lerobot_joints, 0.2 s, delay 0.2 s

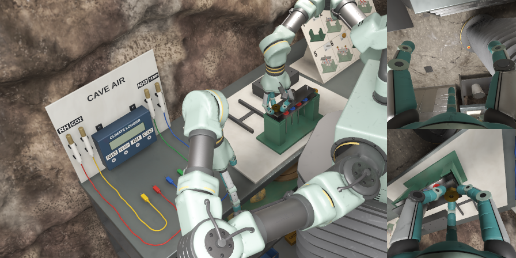R joints 109 46 -110 129 -112 92 -138, 385 -198 171, 0 0 -100, 98 18 0, 25, tips 0 -21 147, 18 10 148, -17 10 148. L joints 122 64 -86 127 -109 135 -73, 323 301 346, 0 0 -100, 0 -100 0, 142, tips 0 82 147, 71 -41 147, -71 -41 147. Torso joints 427. Base. Camera -70 863 1159, 45 -59 -67, -86 -50 -14
{"right_j1.pos": 108.7, "right_j2.pos": 46.2, "right_j3.pos": -110.5, "right_j4.pos": 128.9, "right_j5.pos": -111.6, "right_j6.pos": 91.5, "right_j7.pos": -137.8, "right_grip.pos": 18, "right_thumb_x.pos": 0.0, "right_thumb_y.pos": -20.9, "right_thumb_z.pos": 147.1, "right_index_x.pos": 18.5, "right_index_y.pos": 9.6, "right_index_z.pos": 147.9, "right_middle_x.pos": -16.7, "right_middle_y.pos": 10.3, "right_middle_z.pos": 147.6, "left_j1.pos": 121.7, "left_j2.pos": 64.3, "left_j3.pos": -86.4, "left_j4.pos": 127.1, "left_j5.pos": -109.2, "left_j6.pos": 135.2, "left_j7.pos": -72.7, "left_grip.pos": 100, "left_thumb_x.pos": 0.0, "left_thumb_y.pos": 82.0, "left_thumb_z.pos": 146.6, "left_index_x.pos": 71.1, "left_index_y.pos": -41.1, "left_index_z.pos": 146.5, "left_middle_x.pos": -71.1, "left_middle_y.pos": -41.0, "left_middle_z.pos": 146.5, "t1.pos": 426.6, "forward.pos": 0.0, "left.pos": 0.0, "turn_left.pos": 0.0}

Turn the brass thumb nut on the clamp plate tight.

{"right_j1.pos": 103.4, "right_j2.pos": 47.2, "right_j3.pos": -103.7, "right_j4.pos": 128.8, "right_j5.pos": -115.3, "right_j6.pos": 97.8, "right_j7.pos": -83.0, "right_grip.pos": 6, "right_thumb_x.pos": 0.0, "right_thumb_y.pos": -9.5, "right_thumb_z.pos": 141.3, "right_index_x.pos": 1.8, "right_index_y.pos": 1.9, "right_index_z.pos": 138.1, "right_middle_x.pos": -3.0, "right_middle_y.pos": 1.0, "right_middle_z.pos": 138.1, "left_j1.pos": 121.8, "left_j2.pos": 64.3, "left_j3.pos": -86.4, "left_j4.pos": 127.2, "left_j5.pos": -109.2, "left_j6.pos": 135.2, "left_j7.pos": -72.6, "left_grip.pos": 100, "left_thumb_x.pos": 0.0, "left_thumb_y.pos": 82.0, "left_thumb_z.pos": 146.6, "left_index_x.pos": 71.1, "left_index_y.pos": -41.1, "left_index_z.pos": 146.5, "left_middle_x.pos": -71.1, "left_middle_y.pos": -41.0, "left_middle_z.pos": 146.5, "t1.pos": 426.6, "forward.pos": 0.0, "left.pos": 0.1, "turn_left.pos": 0.0}
